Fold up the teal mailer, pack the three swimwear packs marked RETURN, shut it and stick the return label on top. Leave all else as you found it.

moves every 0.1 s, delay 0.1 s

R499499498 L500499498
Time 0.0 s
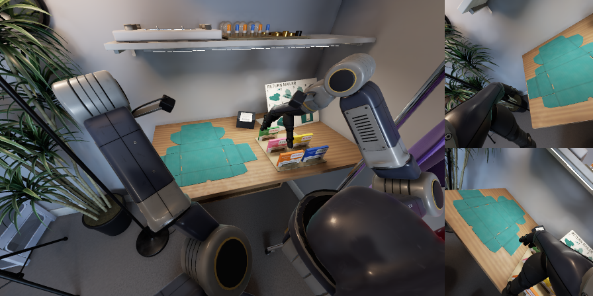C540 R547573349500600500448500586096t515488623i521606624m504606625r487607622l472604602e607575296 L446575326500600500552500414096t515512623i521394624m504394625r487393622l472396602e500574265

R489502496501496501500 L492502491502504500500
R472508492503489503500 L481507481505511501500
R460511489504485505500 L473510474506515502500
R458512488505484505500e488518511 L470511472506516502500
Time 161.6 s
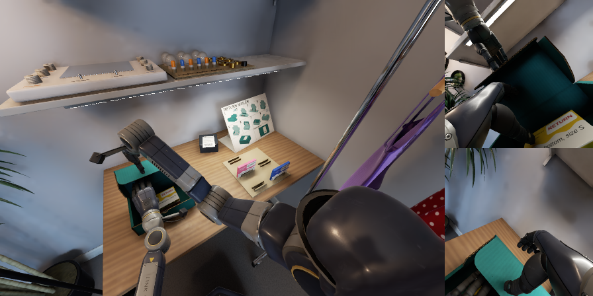C540 R417607350492599508426488567074t516499624i521588625m504588625r488589622l473590609e497608308 L424640342457559569532581451092t517503626i521396624m504396625r487396621l472398604e461639216

R500497502498500498500t500515500i500493500l500493500 L500494495498499500500t499501498r500506500l500504502
R500495501498500498500i500495500m500495500r500495500l499496500 L505489485495499498500t498498498i500504500m500505500r500505500l500503501e498501489
R501493498499500499500t500501500i500499500r500498500 L511489475491500495500t499501500m500499500
R502494496499500500500t501505500i500494500m500497500l500498500 L511491478488500492500t500489501i500510501m500504500
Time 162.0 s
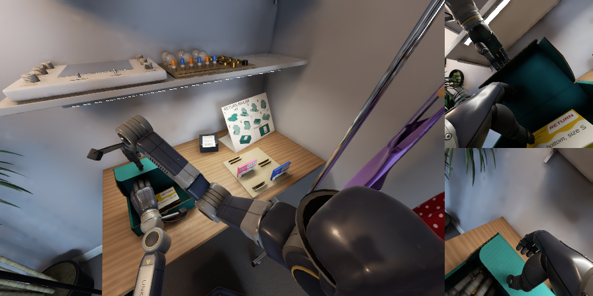C540 R418605349494600505426492567052t514511624i521579625m504577625r488578622l473581609e497606307 L425639337458563565534578447080t516501625i521405625m504407625r487405621l473404607e462639212

R503498497t501512499i500491499m500496499 L503494489485500491500t500499500i500501500m499500500
R503501499500500500500t502518498i500490499m500495499 L501494493484501491500t500490500i500504500m500503500
R503502500t501517498 L503494488484502491500t500506498i500496499m500499500
R503502498t500498501i500506501m500503501 L509493476484504491500t500504499i500499500m500501500
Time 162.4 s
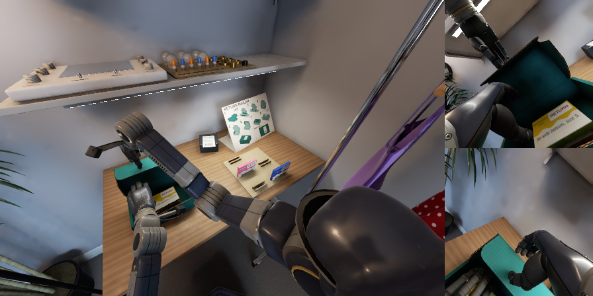C540 R419603348495600504426493567037t515520623i521570624m504573624r488577622l473579609e496605308 L428636331467580551543560432072t515496626i521411626m504408625r487407621l473406607e464639214

R503502497t499491502 L514491462485506491500t500504499i500497500m500499500l500502501
Rt499489502 L506493456486508492500
R501501499t498493501 L490496457488511494500
Rt498496500 L473499462490514496500l500499500
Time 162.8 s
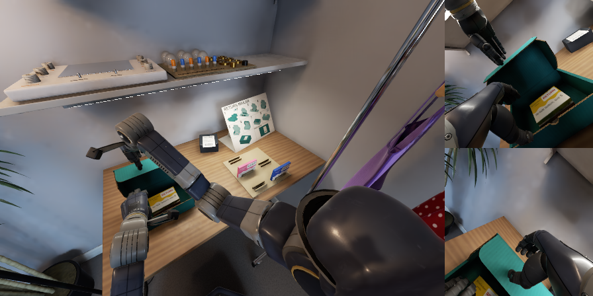C540 R420604347495600504426493567041t516519624i521575625m504576625r488577622l473579609e497606307 L432634319480592535543540419076t515499625i521409626m504408625r487407621l473407607e462639213

L461501467493517498500
R501501500500500499500 L455503471495518499500e508497524
R502502500499500498500t498501500 L455503473496518499500
R502504500498500498500 L458503483496518500500
